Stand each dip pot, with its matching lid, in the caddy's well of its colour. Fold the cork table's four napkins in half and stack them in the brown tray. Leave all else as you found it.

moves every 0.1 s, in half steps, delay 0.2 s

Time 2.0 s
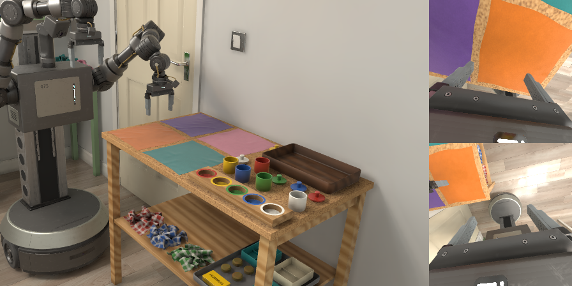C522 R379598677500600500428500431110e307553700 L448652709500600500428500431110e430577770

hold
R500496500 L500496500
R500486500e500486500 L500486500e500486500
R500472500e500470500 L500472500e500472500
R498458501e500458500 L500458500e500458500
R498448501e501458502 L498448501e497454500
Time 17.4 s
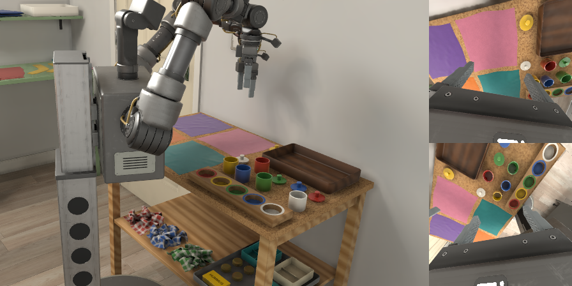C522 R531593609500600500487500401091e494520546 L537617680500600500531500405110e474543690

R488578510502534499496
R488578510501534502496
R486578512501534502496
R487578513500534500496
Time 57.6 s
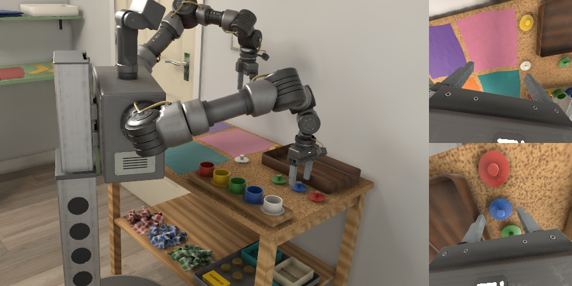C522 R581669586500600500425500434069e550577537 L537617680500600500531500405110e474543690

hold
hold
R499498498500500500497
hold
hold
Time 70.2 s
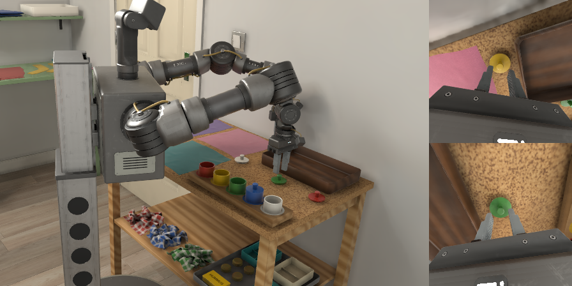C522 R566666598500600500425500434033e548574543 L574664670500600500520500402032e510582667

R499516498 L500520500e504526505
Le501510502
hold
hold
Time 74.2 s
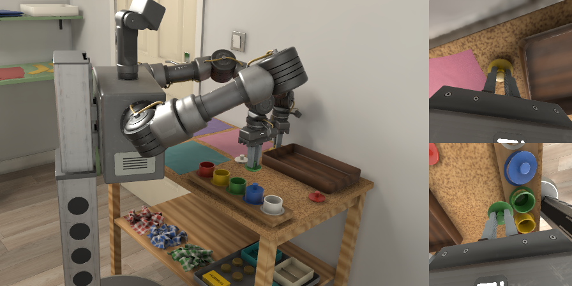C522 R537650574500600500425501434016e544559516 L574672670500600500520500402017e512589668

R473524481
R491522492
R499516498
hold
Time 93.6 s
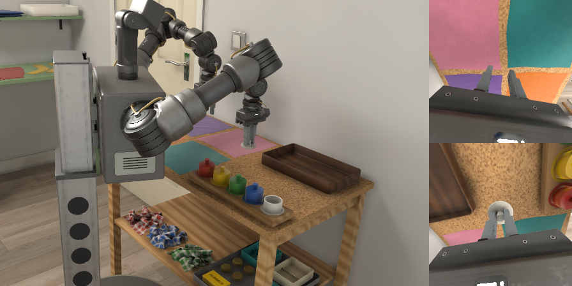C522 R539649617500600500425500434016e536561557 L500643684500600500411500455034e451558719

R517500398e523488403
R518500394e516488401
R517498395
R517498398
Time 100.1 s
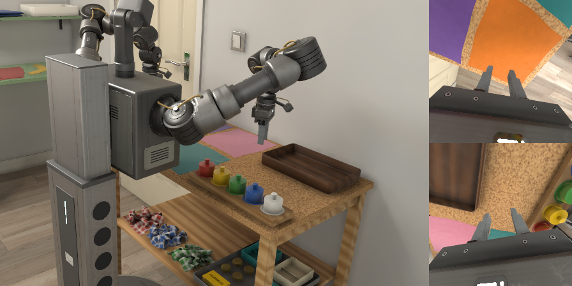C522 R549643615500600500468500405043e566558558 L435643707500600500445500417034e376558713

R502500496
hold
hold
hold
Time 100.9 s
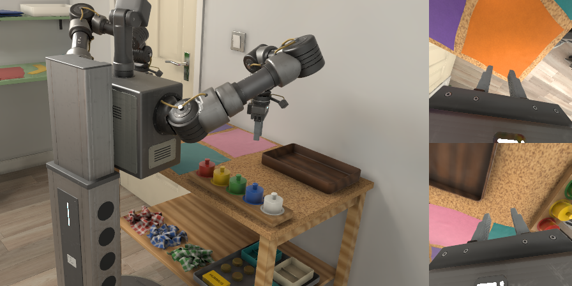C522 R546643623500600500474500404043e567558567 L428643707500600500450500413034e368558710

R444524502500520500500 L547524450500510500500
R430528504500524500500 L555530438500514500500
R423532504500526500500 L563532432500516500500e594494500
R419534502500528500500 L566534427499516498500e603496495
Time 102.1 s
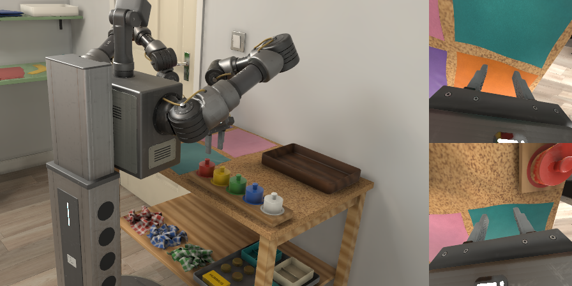C522 R506661625501600500431500428054e554562599 L460661671500600501428500431055e420560705

R483538501500504500500 L513538487
R493540501 L506540495
R497540500 L502540499e518528503
R500536500 L500534500
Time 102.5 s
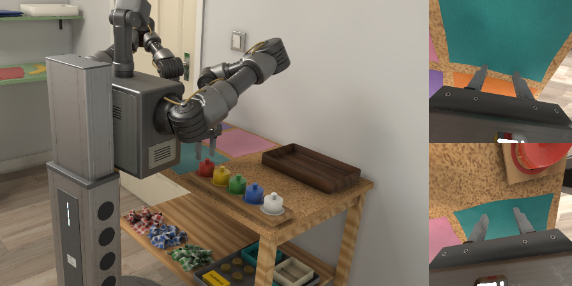C522 R499668625500600500425500434054e549567608 L466668665500600500425500434055e430566703

R500528500 L500526500
R500516500 L499516498
hold
hold
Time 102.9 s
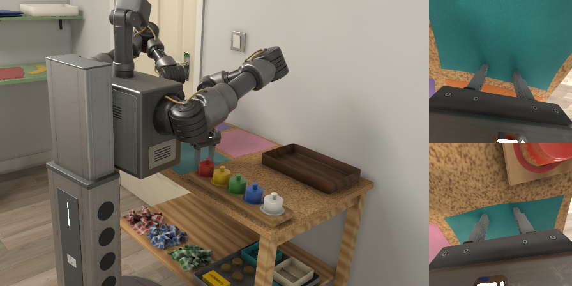C522 R499675625500600500425500434054e550574612 L466675665500600500425500434055e433571704

R502506499500500500497 L500506500500500500497
R502504499
hold
R500504500500500500497 L500504500500500500497
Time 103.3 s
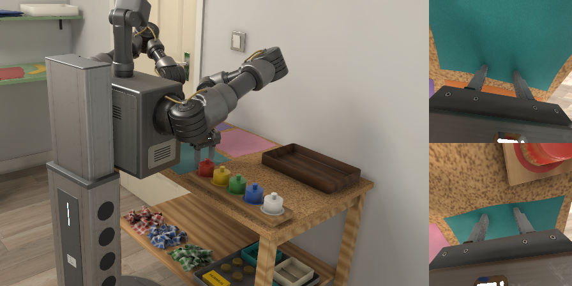C522 R499675625500600500425500434053e550574612 L466675665500600500425500434053e434571704

hold
R501504502500500500497 L501504502500500500497
hold
R503504500500500500497 L501504502499500498497
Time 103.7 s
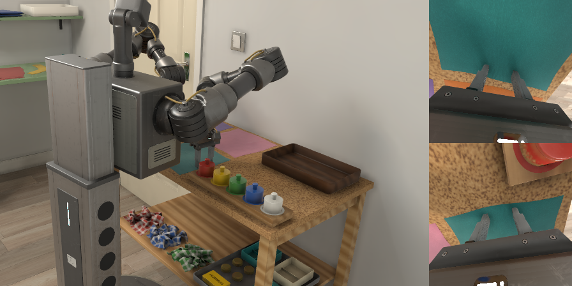C522 R499675625500600500425500434047e550574612 L466675665500600500425500434047e434571704

hold
R502504499500500500497 L501504502500500500497
hold
R502504499500500500497 L500504500500500500497
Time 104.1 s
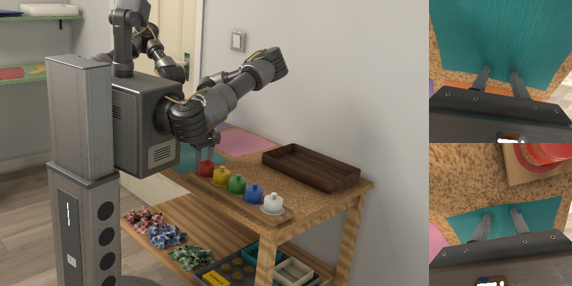C522 R499675625500600500425500434042e550574612 L466675665500600500425500434042e433572704

hold
R501504502500500500497 L500504500500500500497
hold
R503504500500500500497 L501504502500500500497
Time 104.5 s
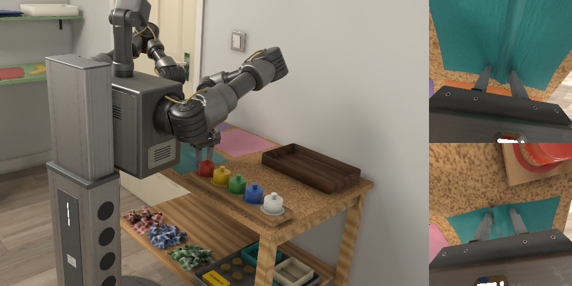C522 R499675625500600500425500434037e550574612 L466675665500600500425500434037e433572704

hold
R500504500500500500497 L501504502500500500497
hold
R501504502500498500497 L501504502500500500497
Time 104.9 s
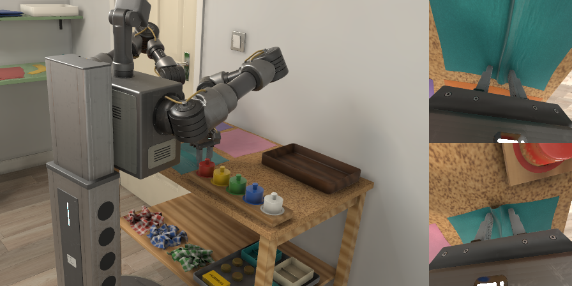C522 R499675625500600500425500434032e550574612 L466675665500600500425500434032e434572704

hold
R503504500500500500497 L501504502499500498497
hold
R502504499500500500497 L498504501500500500497
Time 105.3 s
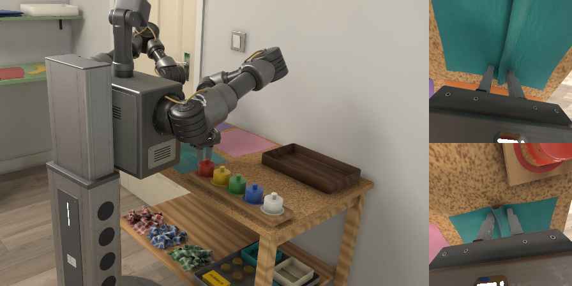C522 R499675625500600500425500434027e550574612 L466675665500600500425500434027e434572704

hold
R500504500500500500497 L501504502500500500497
hold
R501504502500500500496 L501504502500500500496
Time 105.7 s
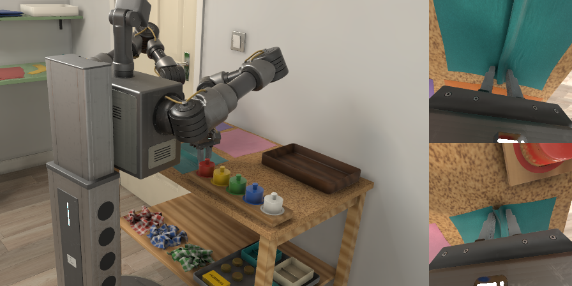C522 R499675625500600500425500434021e550574612 L466675665500600500425500434022e433572704

hold
R503504500500500500496 L501504502500500500496
hold
R503504500500500500496 L498504501500500500496
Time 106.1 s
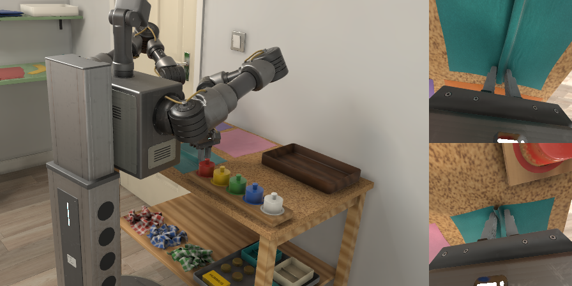C522 R499675625500600500425500434014e550575612 L466675665500600500425500434015e434572704

hold
R501504502500500500497 L500504500500500500497
hold
R500504500500500500497 L501504502498500501497
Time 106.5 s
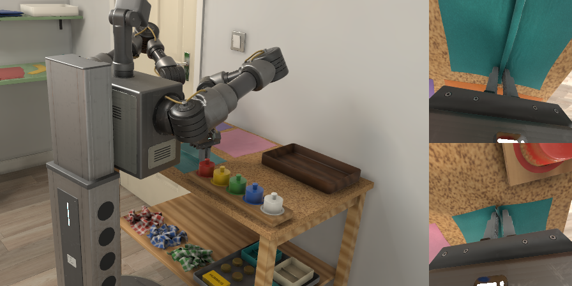C522 R499675625500600500425500434006e550575612 L466675665500600500425500434009e434572704

L501504502498500501495
hold
hold
L500506503
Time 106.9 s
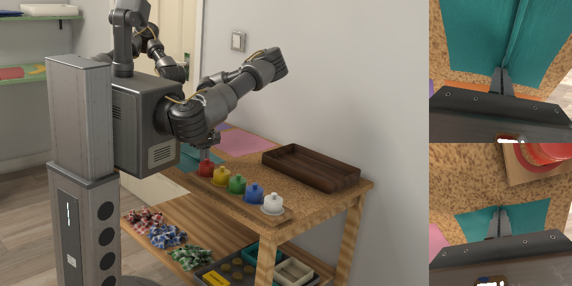C522 R499675625500600500425500434002e550575612 L466675665500600500425500434002e433571704

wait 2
R502494499 L500494503
R502480499 L500482503
R503466500 L498468501
R500456500e496456480 L497456500
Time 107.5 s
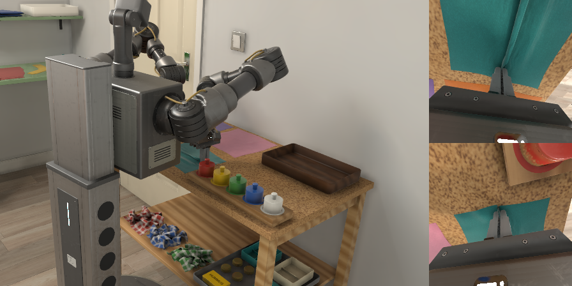C522 R499674625500600500425500434002e550574612 L466674665500600500425500434002e433571704

R500448500e494448474 L497446500
R502438499 L497438500
R502430499 L497430500e469442484
R502424499 L500424500e465438480
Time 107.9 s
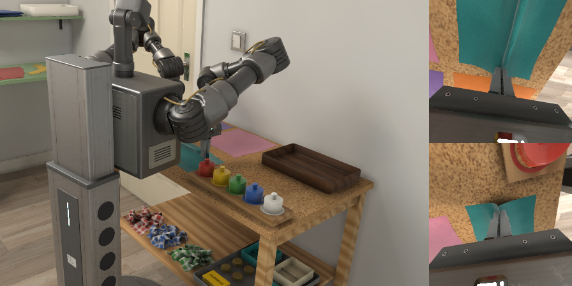C522 R499665625500600500425500434002e549566607 L466665665500600500425500434002e430565703

R502420499 L500420500
R503420503 L498422501502500499500
R513428515498496501500 L503428510502496499500
R526440528498492501500 L511438519500492500500
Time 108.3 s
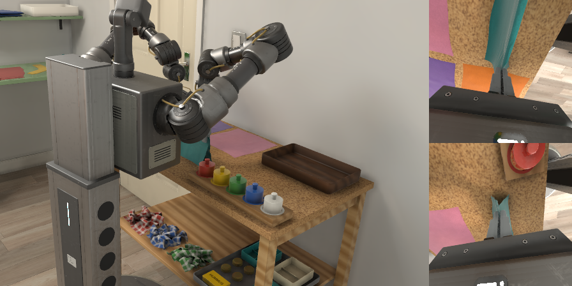C522 R500649625500600500425500434002e548554598 L466649664500600500425500434002e422553699

R540458545499486498500 L521458529500488503500
R549474556499484498500e496492495 L525474534500484503500
R552486563499482498500e497498505 L529484538501480502500
R552490563500480500500e495502509 L529486538502480499500
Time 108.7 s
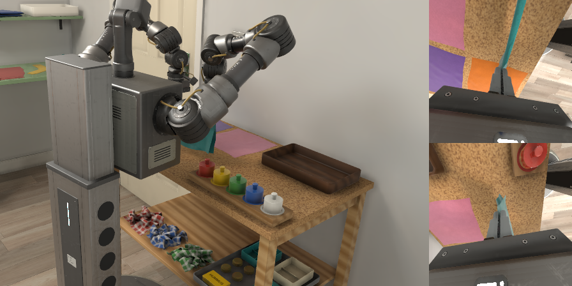C522 R505637632500600500430500429002e549548591 L469638668500600500429500429002e416546697

R550490560500480500500 L528488537502482499500
R547490557502484499500 L525490534500484500500
R543492552502486499500 L524492529500486500500
R537494545500486497500 L522492526500488500500
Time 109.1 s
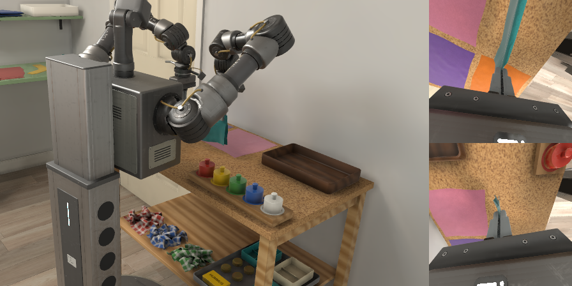C522 R515635644499600499440499420002e548548592 L474635676501600500440500420002e417546697

R532496538500488497500 L518492522503488500500
R526496531502492499500 L514494517503490500500e508494491
R519496523502494499500 L510496512500494500500e505494493
R514498517502494499500 L508496509500496500500
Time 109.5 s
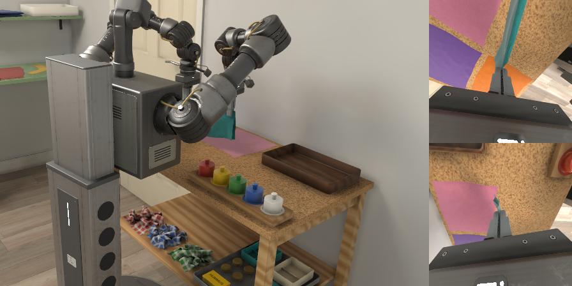C522 R522633653499600499447499415002e545548596 L479633681500600500447500415002e419547696

R508500509
L500500503
hold
hold
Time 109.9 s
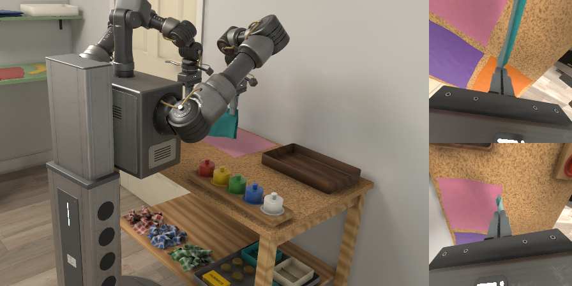C522 R525633656500600500449500414002e544549597 L480633683500600500449500414002e420546695

hold
R501500502
hold
hold
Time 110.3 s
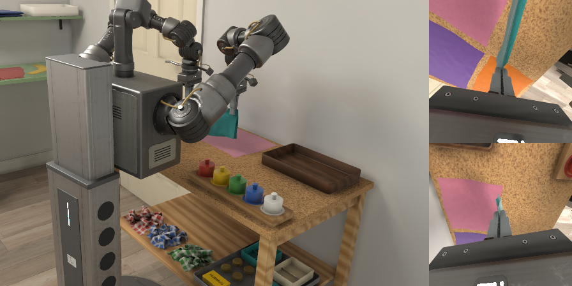C522 R525633656500600500449500414002e544549597 L480633683500600500449501414002e420546695

hold
hold
hold
hold
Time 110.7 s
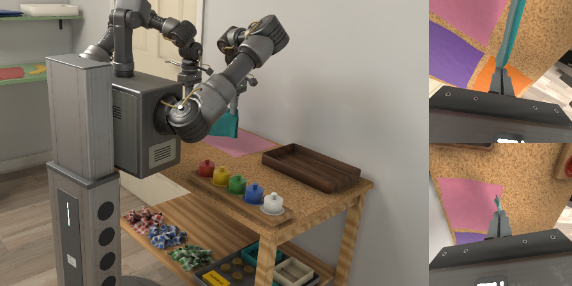C522 R525633656500600500449500414002e544549598 L480633683500600500449501414002e420546695

hold
hold
hold
hold
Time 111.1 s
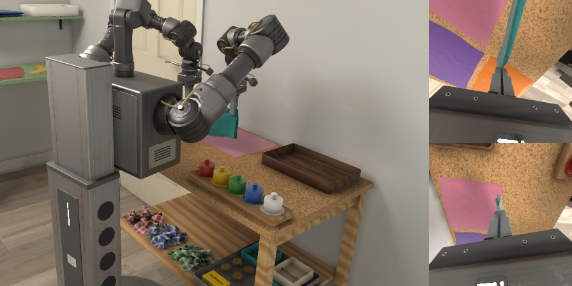C522 R525633656500600500449500414002e544549598 L480633683500600500449501414002e420546695

hold
B508500500
B522500500
B535500500
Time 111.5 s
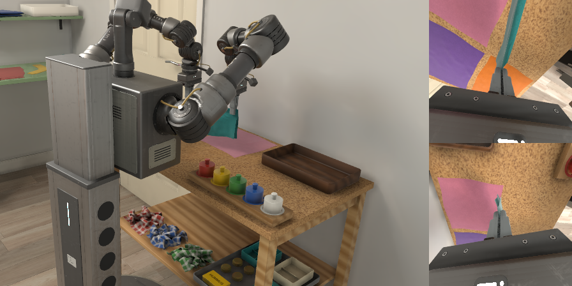C522 R525633656500600500449500414002e544549598 L480633683501600500449501414002e420546695

B540500499
B536500499
B521500499
B507500496
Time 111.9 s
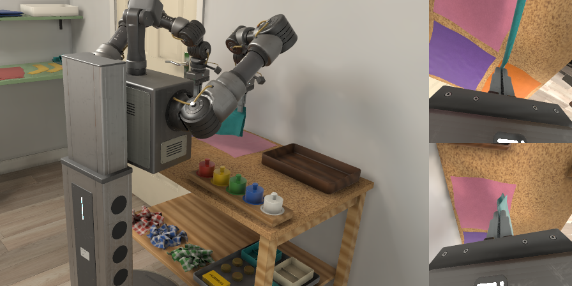C522 R535633668500600500449500414002e552549607 L490633695500600500449500414002e428546705

B500500487
B499500474
R505500496 L503500497 B500500460
B500500448
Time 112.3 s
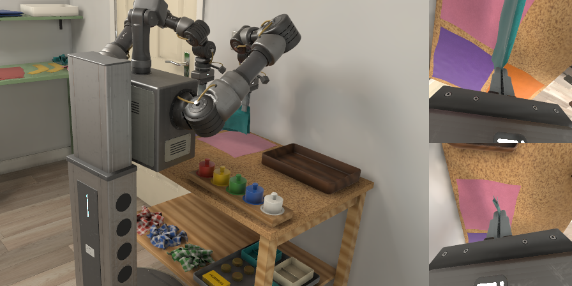C522 R537632667500600500447500415002e556549610 L494632695501600500447501415002e433546709

B500500438
L499496496 B500500431
B500500425
R500498497 B500500424
